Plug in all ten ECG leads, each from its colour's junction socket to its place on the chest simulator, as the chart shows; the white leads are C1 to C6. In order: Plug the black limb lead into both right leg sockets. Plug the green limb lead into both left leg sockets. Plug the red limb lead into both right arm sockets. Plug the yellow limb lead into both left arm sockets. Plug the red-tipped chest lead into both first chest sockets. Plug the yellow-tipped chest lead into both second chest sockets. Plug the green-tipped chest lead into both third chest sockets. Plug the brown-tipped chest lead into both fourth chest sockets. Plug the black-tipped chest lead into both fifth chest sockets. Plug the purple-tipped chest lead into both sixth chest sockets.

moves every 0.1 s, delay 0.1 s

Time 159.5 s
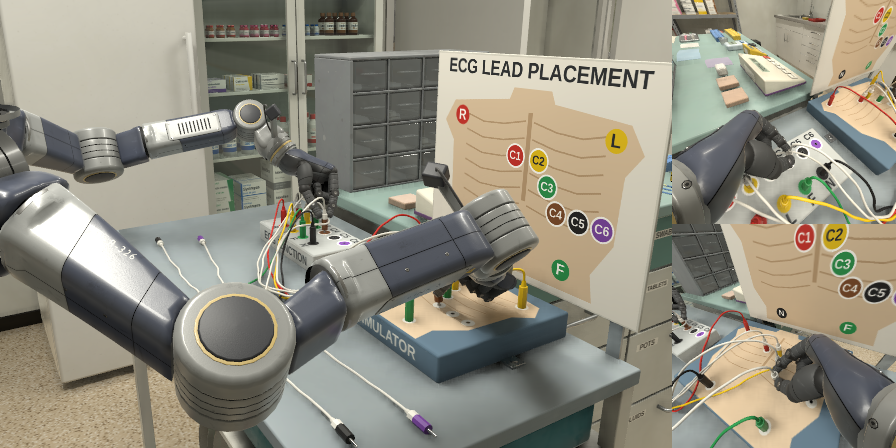C519 R537589444457576549574498567000t514538624i526555626m507545563r490543556l478541551e478565356 L493588529516580442404499473000t515464625i516444626m507455563r490457556l478458551e384562538

Rt506516494
Ri501481492
Rt503509497i501490496
Rt502503499i500496498m500499501r500499501l501500501
Rt502500500i500499499m500498503r499500503 L498502500
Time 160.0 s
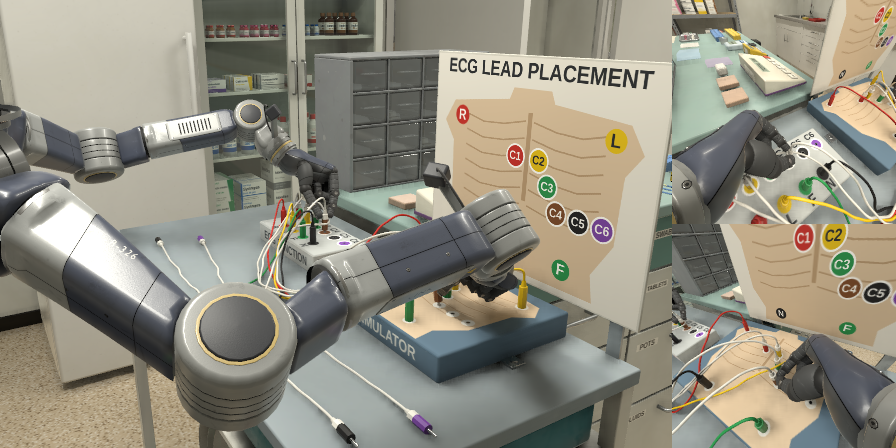C519 R537589445457576549574497567000t513542623i517552625m507545563r490543556l478541551e478565356 L493588529516580441404499473000t516464625i516444626m507455563r490457556l478458551e384562538

R497498502t502497501i500502500m500499503r500498505l501498505 L498500500t500488496i502511496m500500502r500501502l501501502
R497496502499500500500t502491502i499508501m499500507r500499503l500499504 L498498499t500498499i501501499m499502507r500502507l501501503
R496493502497501499500m499500506r500499502 L499496499501500500500t499503500i499496500r500501505l501502507
R496490503496501497500t501494501r500500502l500500502e504488497 L499494498502501500500i499495500m500501508r500501503
R496488503495502496500m500500502 L498492498503501500500t500503499m500500505r500500502l500501504
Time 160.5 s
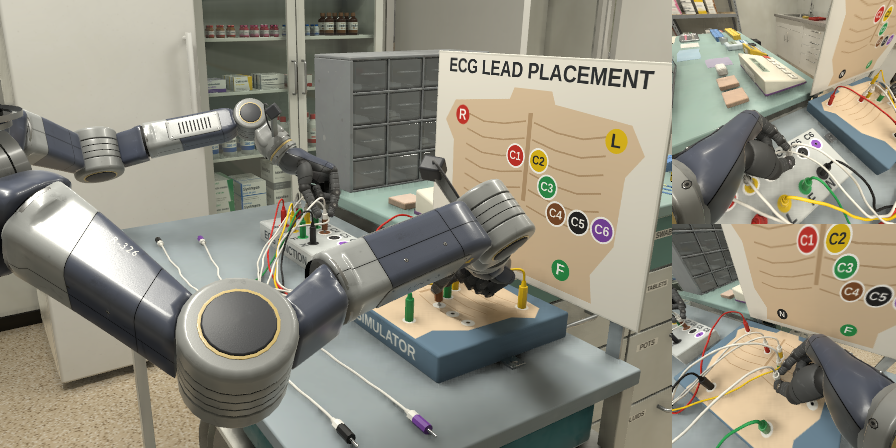C519 R536588445459578547574499567002t514534625i516559625m506544571r490542561l478540556e478564355 L493587529515580442404499473002t515466625i516441626m506457569r490459562l479460556e384562538

R497489502495502497500r500500502l500500502 L498493498503501500500m500501503
R498494501497501498500m500500501r500500502 L499496499t500501500i500500499m500500502r500500502l500500501
Ri500501500m500500501r500500502l500500502 Lr500500502l500500501
Rm500500501 Lt500499500r500500502
Rm500500501r500499501 Li500500501
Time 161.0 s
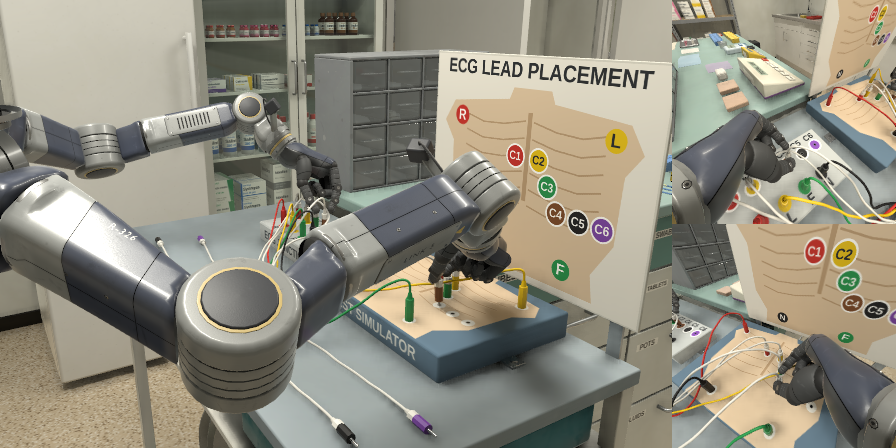C519 R536585446463582544576500565004t515533624i516560626m506544573r490542564l478540558e479559354 L493585528514582445403500474005t515468625i516439625m506457574r490459565l479461559e384560539

Rr500499501l501499501
Rt501499500
Rr500499501
Rt500499500
R498499500t500505500i500495500r500500501 Lt500496500i500505499
R497499501t500505499i500495499
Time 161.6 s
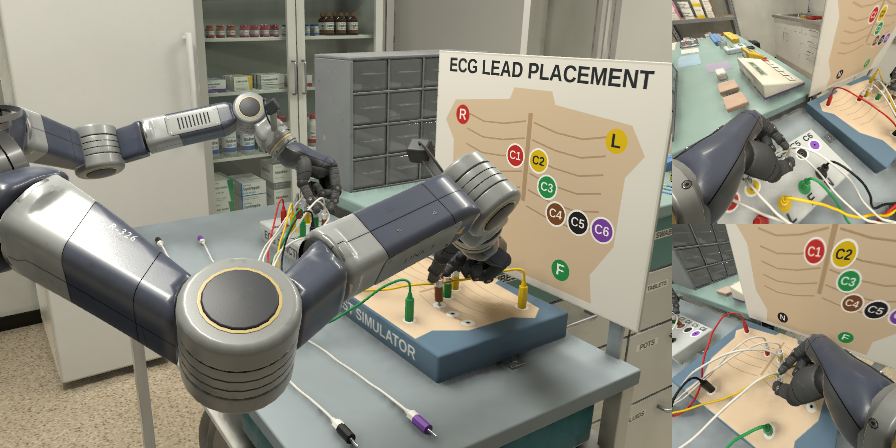C519 R536585446463582544576500565005t515533625i516561626m506544574r490540566l479539560e479559354 L493585528515582445403500474004t515467624i516439626m506457574r490459566l478461559e384560539

Rt500501500i500498500 Lt500496500
Rt500503499i500497499 Lt500498499i500503499
R499500500t501510497i502490497m500500498r500500498l500501498 L499500500t501492497i502509497m500500498r500500498l500500498
Rt502518494i503483493m500500497r500500497l501500497 L499501500t502485494i503516494m500500497r500500497l501500497
R499501500t502518493i503483492m500500497r500500497l501500497 L499501499t502482493i503518492m500500497
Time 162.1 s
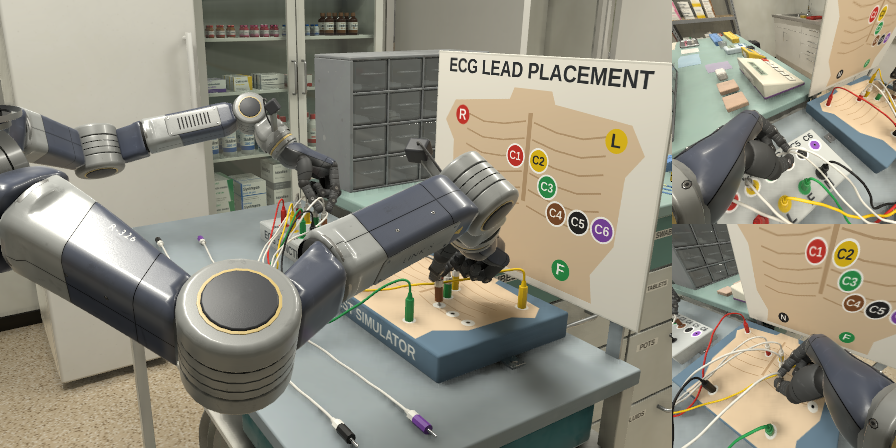C519 R535585447463582544576500565000t515538624i517554625m506544573r490540565l479539559e479559354 L493585528515582445403500474000t515462623i517445625m507457573r490459564l478461558e384560539

R499504499i503483493m500500497r500500497l501500497 L499503500m500500497r500500497l501499497
R499506499i503484493m500500497r500500497 L499506500t502484494i503516493m500500497r500500497
R500509498499500501500m500500497r500500497l500500498 L499509500m500500497l500500498
R501512499m500500497r500500497l500500498 L499512500m500500497r500500497l500500498
R501514500 L499514501m500500497l500500498e500502499
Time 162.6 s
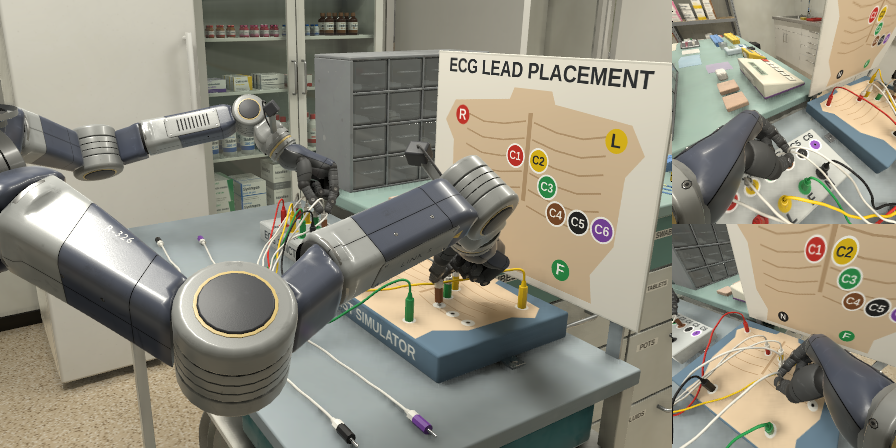C519 R535586446463582544576499565000t516539623i516554625m506544568r490540560l479539555e479560354 L493586528516582444403501474000t516461623i516446624m507456569r490460560l479460555e384561538

R500515500t501516494m500500497r500501497l500501498 L499515500m500500497r500499497l500499498
R500515500 L500513500
R499514500m500500497l500501498 L499514500m500500497r499499498l500499498
hold
Rt500517493i503483493m500501498r499501499l500501499
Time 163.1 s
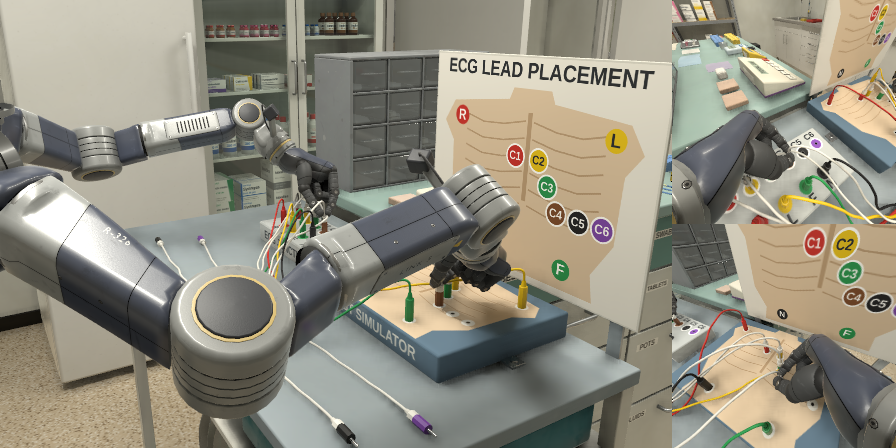C519 R536588446463581545576499565000t518539624i517554624m506544564r490541557l479541552e479561355 L493587528516581444403502474000t517462623i517447624m507456564r490459557l478459551e384561538

Lm500499499r500498499
hold
R499508501t498516494r500501500 L498511499t500484494i503515494r500499500
R499501501t497509497i498489495m500499503r500500502l500499501 L498505499t499491497i501508497m500500502r500501502l500501501
R499496501t496499500i496499499m500498507r500499503l500499503 L499499499t498500500i499498500m500501506r500502507l501502506
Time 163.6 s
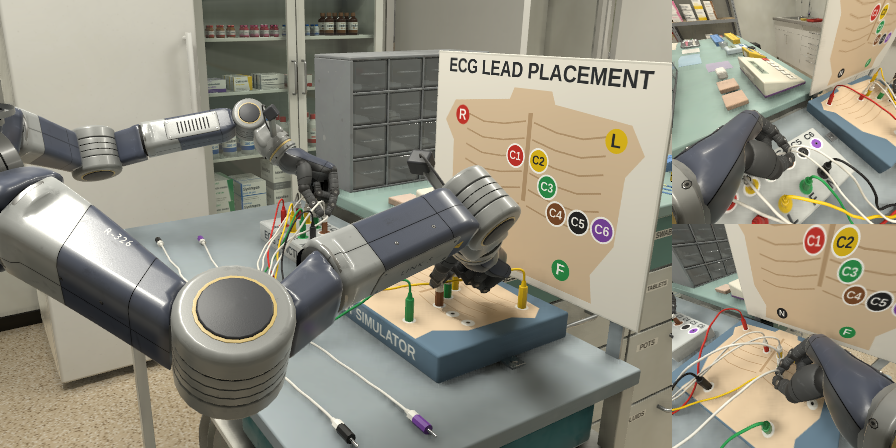C519 R536588446462581544576500565000t519539623i521554625m506545563r490542556l478541551e479561355 L493587529516582444403501474000t518461623i519446624m507455563r490457556l478459551e384561538

R498496501t496494501i496506500m500499507r500498507l500499505 L499497498t497506501i497493501m500503509r500502505l501502505
Rt498494501i498507501m500500506r500499505l501499504 L498497499t498506501i498493501m500501505r500501507l500501503
R498498499500500499500t498495501i498507501m500501504 L497497499t498506501i498493501r500501505l500500502
Rt499498500i499503500m500500502r500500502l500500502 L498496498t499502501m500500502
Rm500500502r500500502l500500502 Li500499500m499500502
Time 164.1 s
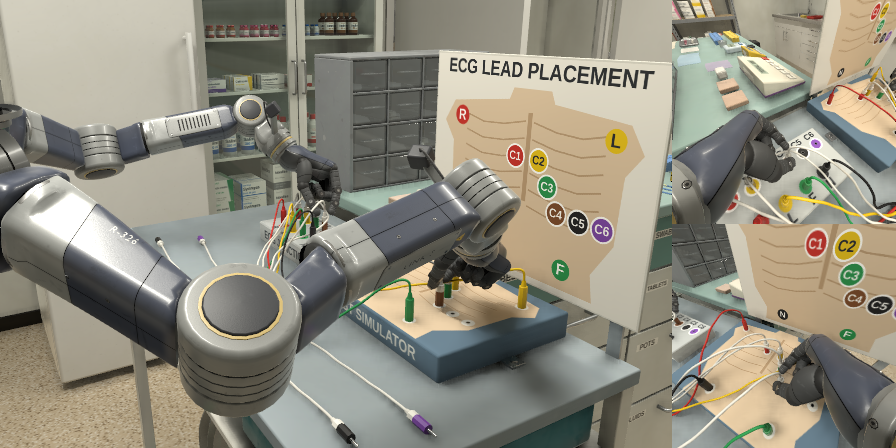C519 R536587446462582543576500565006t515532625i515562626m506544572r490540563l479539556e479560354 L493586528515582445403500474006t515468625i515438625m507457571r490460565l478461557e384560539

Rt500501500i500499500r500500502 Lt500499500i500501500m499500502l500500502
Rm500500502r500500502l501500502 Lm500499502
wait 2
L499500499t500497500i500501500l501500501
L499501499t500494499i500504500
Li500505500
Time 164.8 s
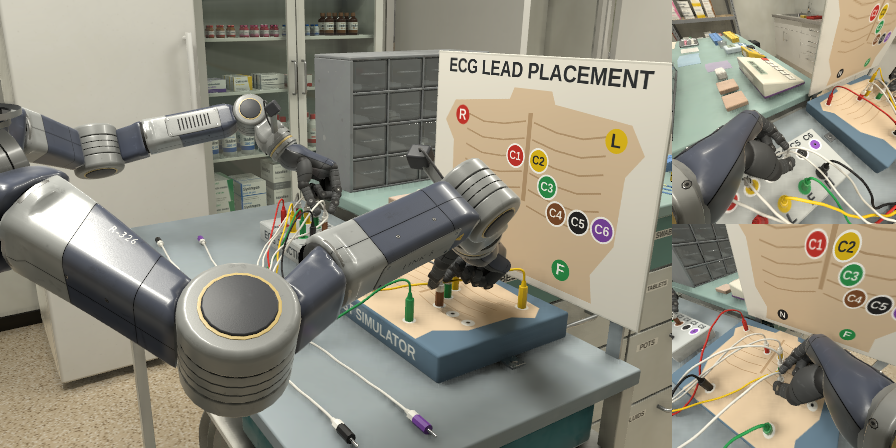C519 R536587446463582543576500565005t515533625i515561625m507544575r490540566l479540559e479560354 L493586528515582445403500474003t515466625i515439625m507456574r490460566l479461559e384560539

Lt500499500i500502500
L498501499t501494498i501505498m500500499r500500499l500500499
Lt501487496i502512495m500500497r500500497l500500497
L498503500t502481493i503518493
L499504500t502482493i503518493m500500497r500500497l501500497
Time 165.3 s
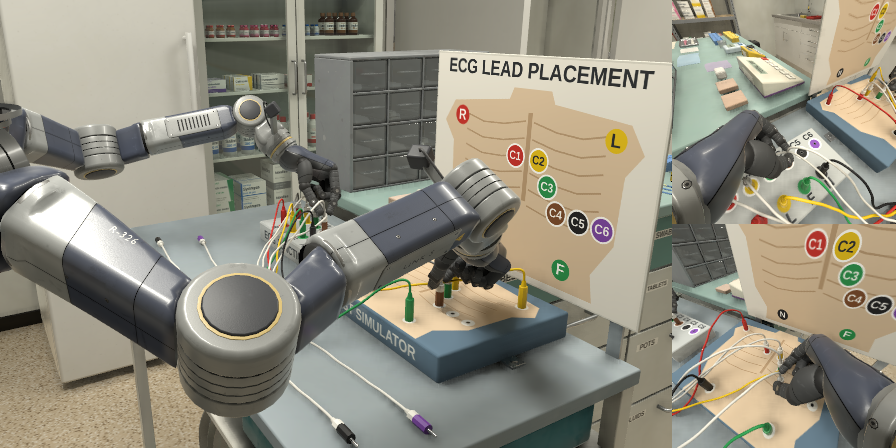C519 R536587446463582543576500565005t515533625i515561625m507544575r490540566l479540559e479560354 L493586528515582445403500474000t515460624i516443625m507456572r490460564l479461558e384560539

L499506501m500500497r500500497l501499498
L498509501m500500497r500500497l501499498
L498511501m500500497r500500497l500500498
L498513501m500500497r500500497l500500498
L498514501m500500497l500500498
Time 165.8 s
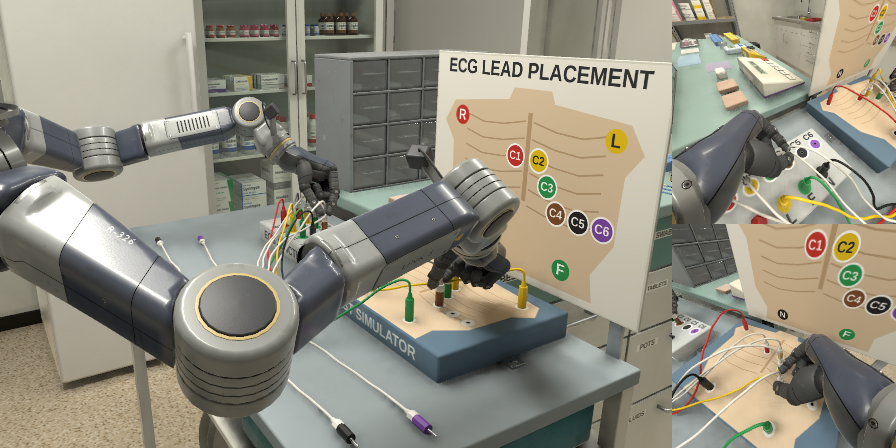C519 R536587446463582543576500565005t515533625i515561625m507544575r490540566l479540559e479560354 L493587528516581444403501474000t516460624i516445625m507456568r490460560l479460554e384561538

L498515500m500500497r500499498l500499498
Lm500500497
Lr500499499l500499499
Lm500499498r499499499l500499499
hold
L498511500
R500498500 L498504500t498488496i502511496m500500502r500500501l500501501
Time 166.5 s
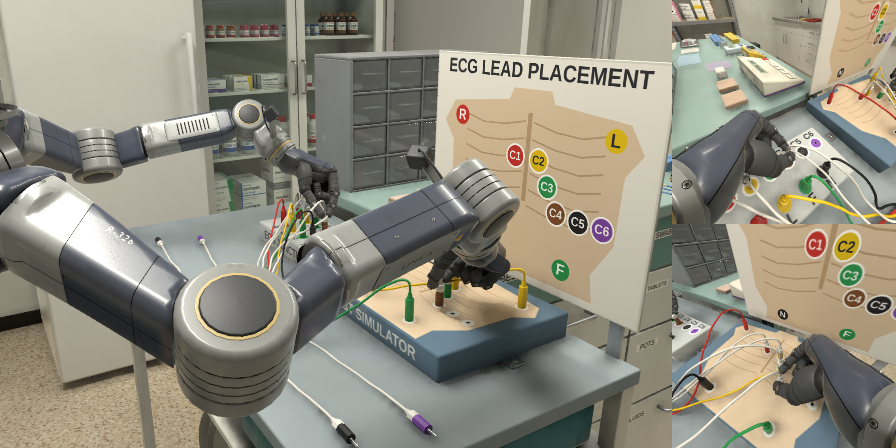C519 R536587446463582543576500565005t515533625i515561625m507544575r490540566l479540559e479560354 L493588528516581444403502474000t519460624i516445624m507455563r490459557l478458551e384562538

R500494500 L498496501t497499499i500502499m500501503r500500504l501502503
R502487495 L496488506t496506501i499495501m499501509r500501508l500501505e500490504
R504480490499500499500 L492479511502499501500t497507501i499494501m499501505l500501504e497484507
R501473485494501495500e504477492 L485471512508498503500t498506500e493476509
R496471483488501491500e502469487 L480468508514498505500t500503500i500498500m500500502r500500502l500500502e490471510
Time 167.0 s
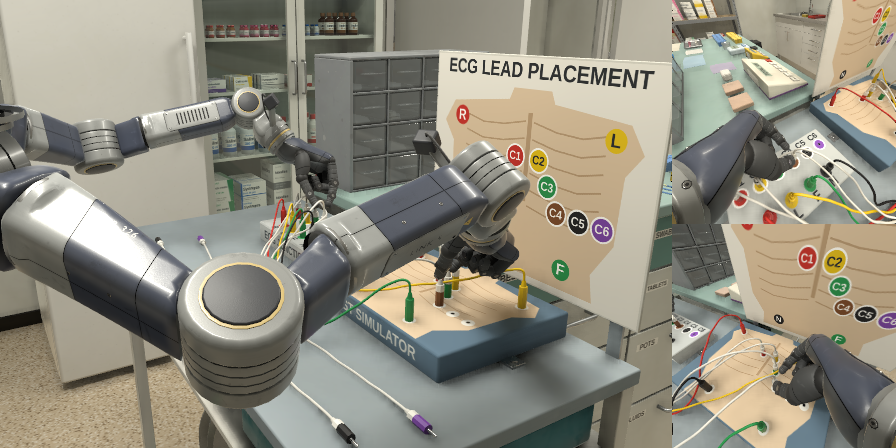C519 R538581443464583542576500565005t515533625i515561625m507544575r490540566l479540559e480558353 L491582532514584447404499473003t515466625i515439626m506456570r490460564l478460556e383558540

R489475481486502489500e499470483 L474471504517498505500e485471510
R483481480486502489500e495474480 L468479501517498506500m500500502l501500502e480474509
R479488478486501489500 L465487499517498506500m500500502e477477508
R477494477486501489500 L463494499517498506500m500500502e476480506
R476498476486502489500 L462499499517498507500l500501501e477483504
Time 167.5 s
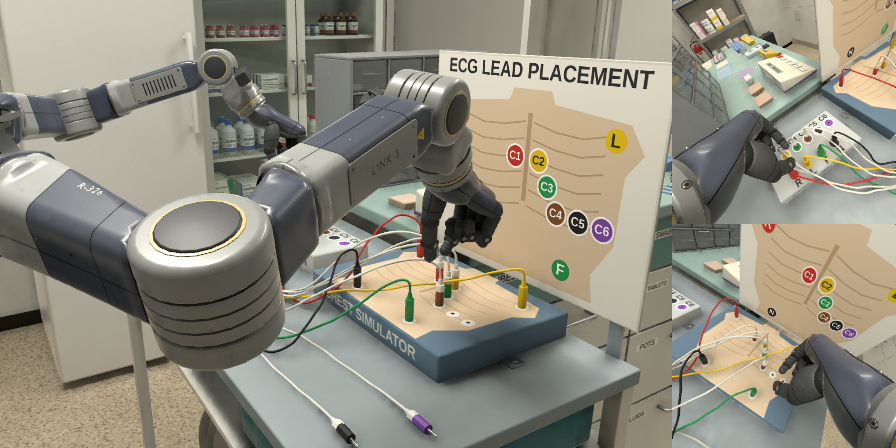C519 R531571431484597519578501563005t515533625i515561625m507544575r490540566l479540559e477543342 L475571534506597477405499469006t515468624i516438625m506456573r490460566l479460559e372543545

R477501476485502489500 L461501498517498507500i500501500m500500501e477481503
R477503477485501489500 L461503498516498506500
R476505477486501489500 L462505499516498506500
R476505477486502489500 L463505499517498507500
R477505476486502490500e489481490 L462505498517498507500e485482498
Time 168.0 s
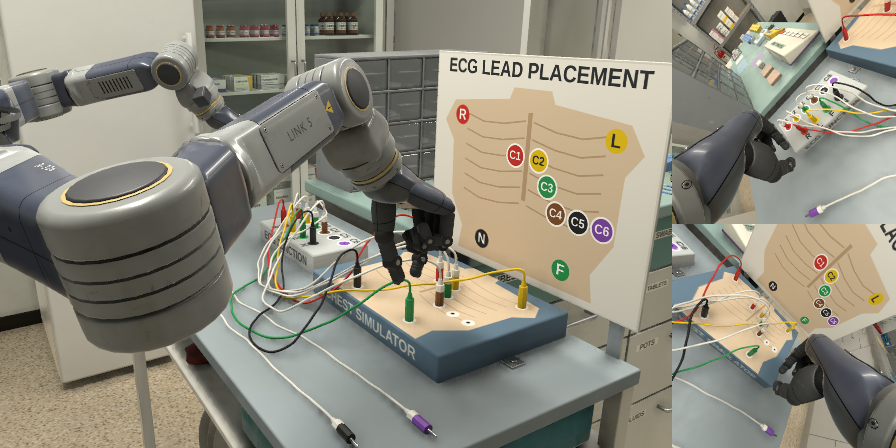C519 R519572417506599492580500559005t515533625i515561625m507544575r490540566l479540559e470533332 L453572535495599509407498464005t515468624i516439625m506456574r490460566l478461559e358534547

R477505476486502490500 L462505498517498506500e485482497
R477506476486502489500 L462506499517498506500e485483497
R477507477485501489500 L463506499517498506500
R478508477485502490500 L463507499516497507500
R479513478486502490500 L463511499516497507500
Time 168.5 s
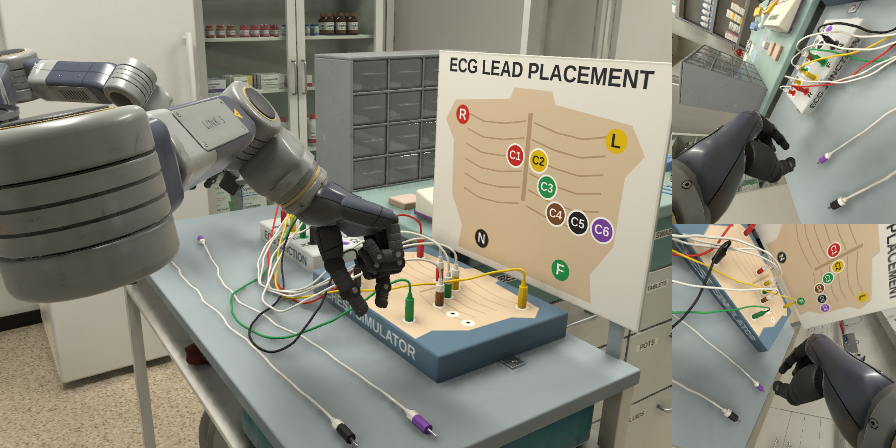C519 R507575403526590465582499557005t515533625i515561625m507544575r490540566l479540559e464524327 L432575536483590540408501460005t515468624i516439625m506456574r490460566l478461559e349525545

R480517479485502489500 L465515499517498507500
R482522482485502489500 L469520499517498507500e514494501
R485526485486502489500 L473526499517497506500e527502503
R489530490486502489500 L481533499517497506500e542515505
R492532494486502490500 L489536498516498506500e550527504
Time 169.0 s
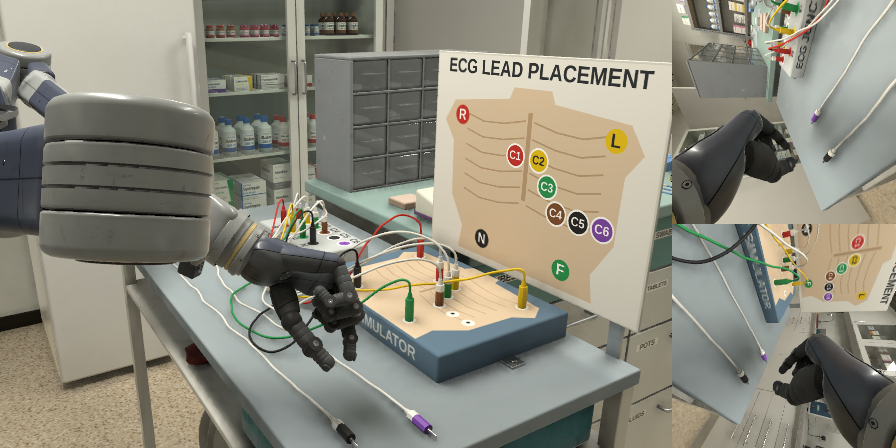C519 R498587391541570442584496554005t515533625i515561625m507544575r490540566l479540559e470523333 L414586536470570565410503456005t515468624i516439625m506456574r490460566l478461559e353522545

R495529498489501492500 L494532498512499505500e542527501
R497524500494500495500 L497525498507499503500e527521500
R498513499497500498500 L498514498
R498504499
hold
